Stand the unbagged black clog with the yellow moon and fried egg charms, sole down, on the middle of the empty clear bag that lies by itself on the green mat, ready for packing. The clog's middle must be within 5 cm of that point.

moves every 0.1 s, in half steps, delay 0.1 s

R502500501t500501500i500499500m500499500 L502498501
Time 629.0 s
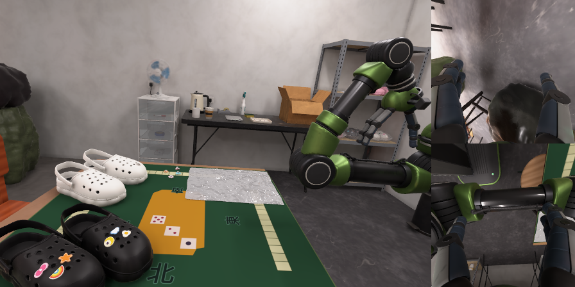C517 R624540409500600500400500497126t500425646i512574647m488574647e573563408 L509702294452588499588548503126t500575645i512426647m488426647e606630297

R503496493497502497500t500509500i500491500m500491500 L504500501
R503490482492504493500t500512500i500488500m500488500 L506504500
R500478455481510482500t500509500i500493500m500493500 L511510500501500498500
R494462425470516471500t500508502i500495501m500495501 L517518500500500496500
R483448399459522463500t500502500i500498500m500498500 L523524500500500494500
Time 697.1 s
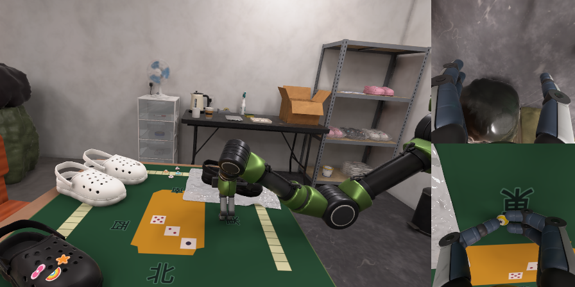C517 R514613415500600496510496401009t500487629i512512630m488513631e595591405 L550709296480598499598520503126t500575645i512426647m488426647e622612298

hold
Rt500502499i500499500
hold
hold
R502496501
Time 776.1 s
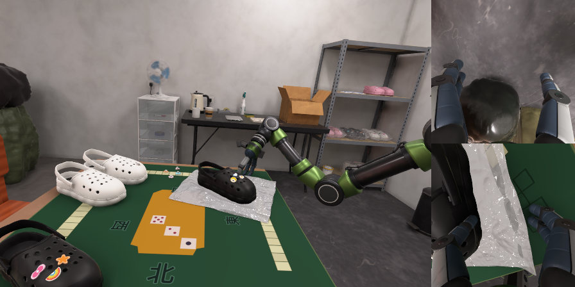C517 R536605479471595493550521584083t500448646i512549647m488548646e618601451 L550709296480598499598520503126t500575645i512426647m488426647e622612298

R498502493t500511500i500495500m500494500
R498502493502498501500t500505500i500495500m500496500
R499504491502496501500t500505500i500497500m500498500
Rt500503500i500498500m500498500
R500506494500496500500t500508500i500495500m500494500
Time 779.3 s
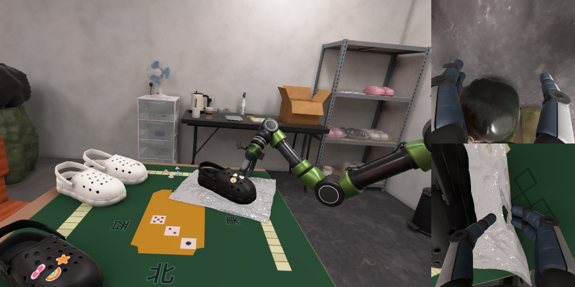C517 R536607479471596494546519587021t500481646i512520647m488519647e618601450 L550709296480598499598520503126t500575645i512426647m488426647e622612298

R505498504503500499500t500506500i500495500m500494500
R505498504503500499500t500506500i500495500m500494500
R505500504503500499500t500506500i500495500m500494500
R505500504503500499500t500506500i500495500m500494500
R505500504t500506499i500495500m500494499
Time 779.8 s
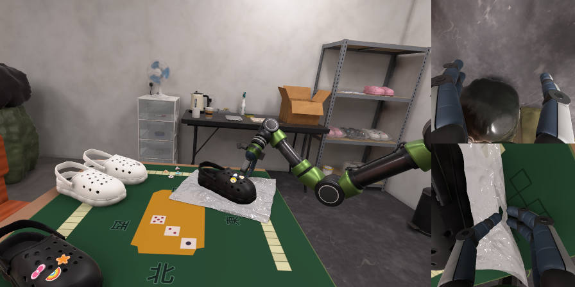C517 R537607480472596496547517587007t500489646i512514647m488512647e618601451 L550709296480598499598520503126t500575645i512426647m488426647e622612298

R505500504503500499500t500506499i500495500m500493499
R504500506t500506500i500494500
R505500504t500506499i500494499m500493499
R503498503t500501499i500493499m500492499
Ri500492498m500497498
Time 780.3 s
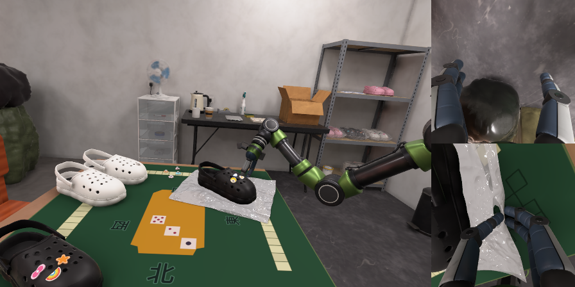C517 R538608482473596497547516587000t500493647i512510648m488509648e618601451 L550709296480598499598520503126t500575645i512426647m488426647e622612298

Ri500492499
Ri500492499
Rt500512495i500493496m500489496
Rt500520490i500487492m500483493
Rt500525486i500483490m500479491
hold
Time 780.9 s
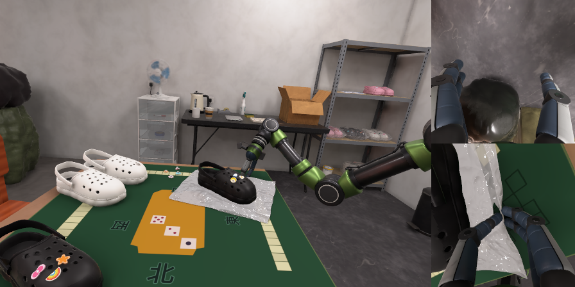C517 R538608482473596497547516587000t500491647i512506648m488507647e618601451 L550709296480598499598520503126t500575645i512426647m488426647e622612298

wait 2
R502498501
R503496503
R503496510
R503494514
R502494518501500503500
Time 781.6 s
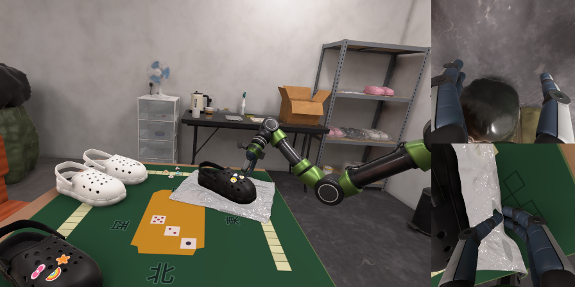C517 R538607483473596497547516587000t500491646i512506647m488506647e618600452 L550709296480598499598520503126t500575645i512426647m488426647e622612298

R501494520
R503496520500502504500
R503496520500502504500
R503496520500502504500
R501496520503502503500
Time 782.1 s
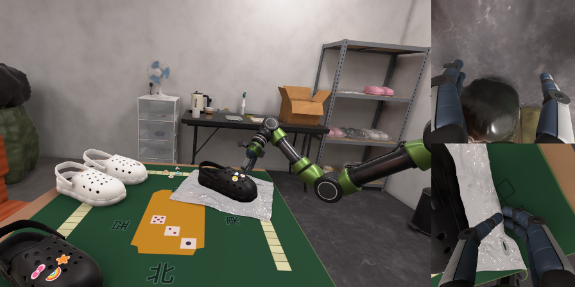C517 R538607488470595497547517587000t500491646i512506647m488506647e619599454 L550709296480598499598520503126t500575645i512426647m488426647e622612298

R501496520503502503500
R503498520501502503500
R503498520
R504498519501502503500
R501498513501500503500
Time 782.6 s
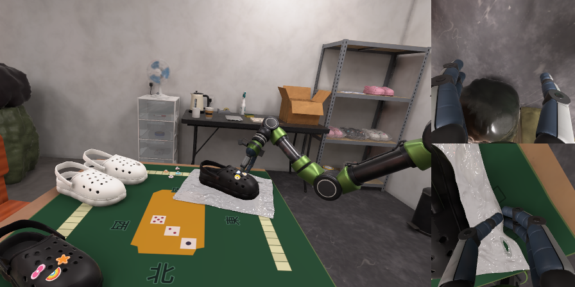C517 R538607493469595498548517586000t500491646i512506647m488506647e619598456 L550709296480598499598520503126t500575645i512426647m488426647e622612298

R501498509
hold
R502496501
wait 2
R503496503500502500500
R503496508
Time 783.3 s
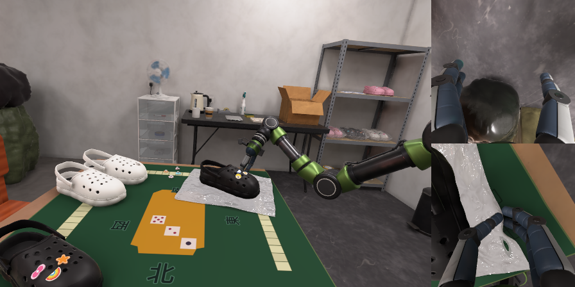C517 R538607494468595499548517586000t500491646i512506647m488506647e619598457 L550709296480598499598520503126t500575645i512426647m488426647e622612298

R503496514
R502498516
R503498520
R502498522
R504498523
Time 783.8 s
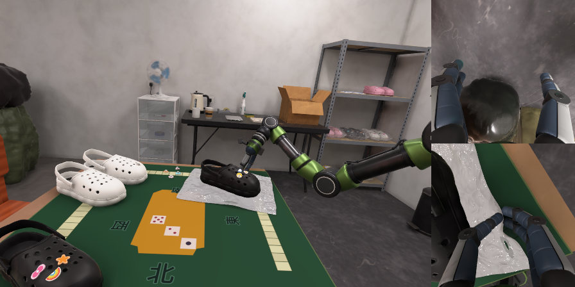C517 R538607497468595499548518586000t500491646i512506647m488506647e619596459 L550709296480598499598520503126t500575645i512426647m488426647e622612298

R504500523
R504498523
R502498522
R502498522
R503500520
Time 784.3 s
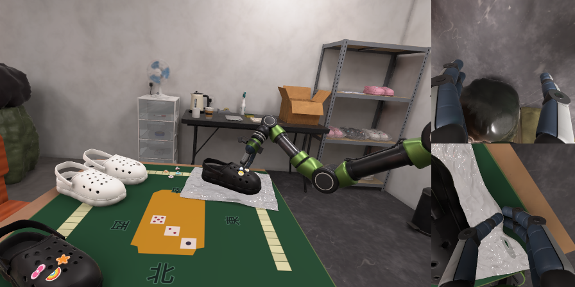C517 R539607503468595499548518586000t500491646i512506647m488506647e619594462 L550709296480598499598520503126t500575645i512426647m488426647e622612298

R502498516
R502498511
hold
hold
hold
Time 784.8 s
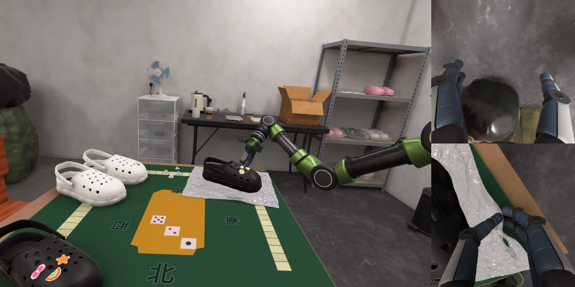C517 R539607506468595499548517586000t500491646i512506647m488506647e619592464 L550709296480598499598520503126t500575645i512426647m488426647e622612298

R502496501
Rt500515491i500491494m500490494
R503494503t500493498i500511499m500510499
R505494504t500474500i500526500m500526500
R506494507t500471501i500526501
R504494506t500476500i500523500m500524500
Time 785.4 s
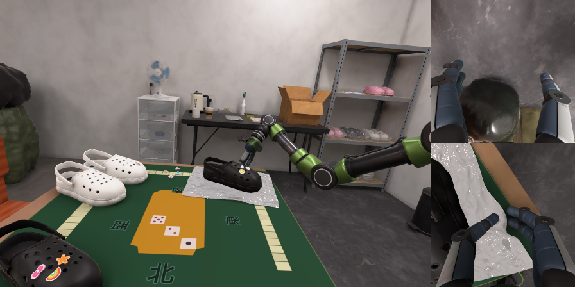C517 R539606507468595499548517586026t500477646i512521647m488521647e619591464 L550709296480598499598520503126t500575645i512426647m488426647e622612298

R504492506m500513499
R504492506
R504490506t500499500
R503488503m500501500
R505482504
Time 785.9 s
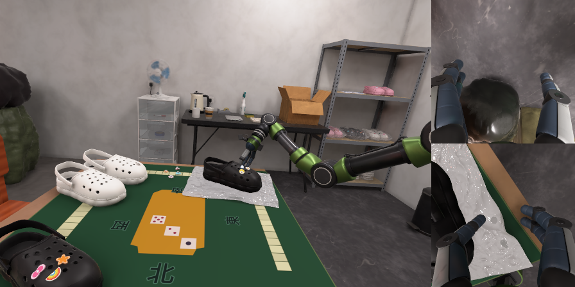C517 R540605509468595499548517586060t500461645i512538646m488538646e619590465 L550709296480598499598520503126t500575645i512426647m488426647e622612298

R508476507
R511468511
R514460514503502503500
R521444517510508512500
R529430520517514522500
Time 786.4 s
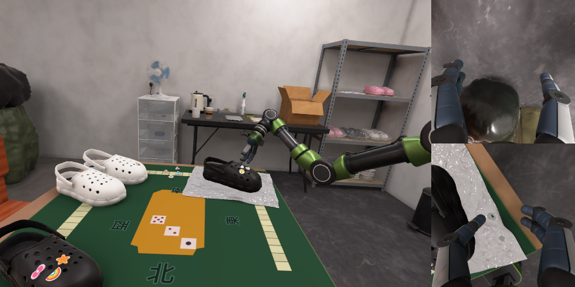C517 R541599512467594500549517586060t500461645i512538646m488538646e619588467 L550709296480598499598520503126t500575645i512426647m488426647e622612298

R535424520522518528500
R536426518523520530500
R534432517522518528500
R532438517517514522500
R525452512510508512500
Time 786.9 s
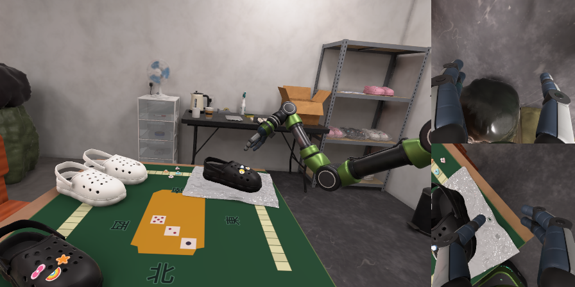C517 R548583516450584521557514581060t500461645i512538646m488538646e625594466 L550708296480598499598520503126t500575645i512426647m488426647e622612298

R518464509506504507500
hold
hold
R503496499
hold
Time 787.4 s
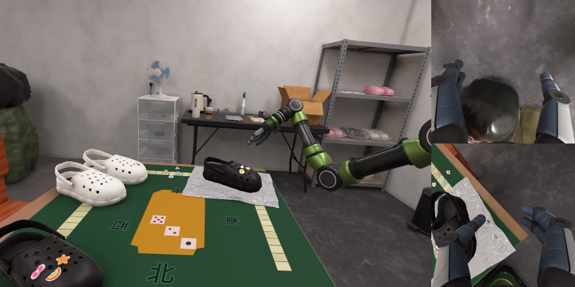C517 R551578518447581525559513580060t500461645i512538646m488538646e627594467 L550709296480598499598520503126t500575645i512426647m488426647e622612298

hold
hold
hold
hold
hold
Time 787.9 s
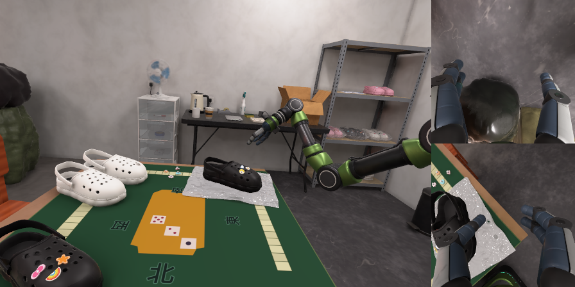C517 R551578518447581525559513580060t500461645i512538646m488538646e627594467 L550708296480598499598520503126t500575645i512426647m488426647e622612298

hold
hold
hold
hold
hold
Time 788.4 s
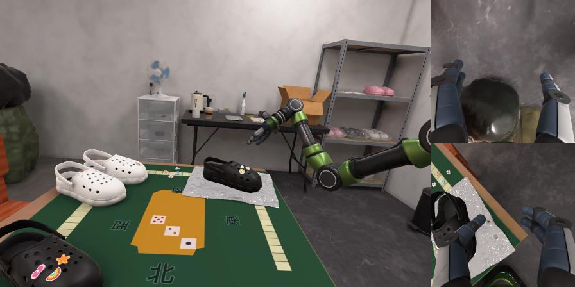C517 R551578518447581525558513580060t500461645i512538646m488538646e627594467 L550708296480598499598520503126t500575645i512426647m488426647e622612298

done
